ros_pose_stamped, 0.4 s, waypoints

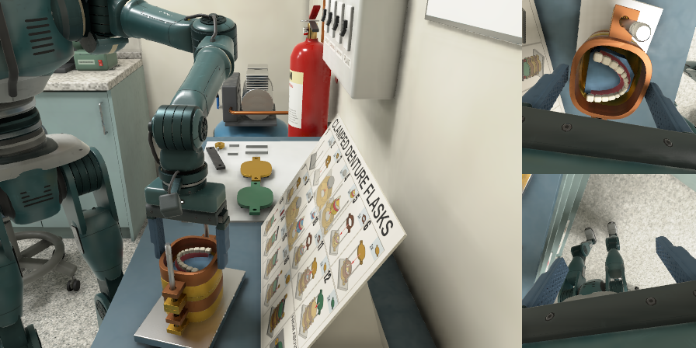R 378 -176 1225, 0 0 -100, 0 -100 0, 110. L 556 112 950, 3 -2 -100, -82 -57 -1, 96. Base. Camera 1038 -150 1347, -69 58 -43, 65 76 0
right_pose: {position: {x: 0.3776, y: -0.1758, z: 1.2251}, orientation: {x: -1.000, y: 0.000, z: 0.000, w: 0.000}}
right_gripper: {position: 0.1100}
left_pose: {position: {x: 0.5562, y: 0.1119, z: 0.9501}, orientation: {x: 0.885, y: -0.466, z: 0.016, w: 0.002}}
left_gripper: {position: 0.0956}
base: {forward: 0.0000, left: 0.0000, turn_left: 0.000}

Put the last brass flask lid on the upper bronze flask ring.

right_pose: {position: {x: 0.3775, y: -0.1757, z: 1.2254}, orientation: {x: -1.000, y: 0.000, z: 0.000, w: 0.000}}
left_pose: {position: {x: 0.5445, y: 0.1254, z: 0.9758}, orientation: {x: 0.887, y: -0.462, z: 0.016, w: 0.002}}
base: {forward: 0.0000, left: 0.0001, turn_left: 0.000}
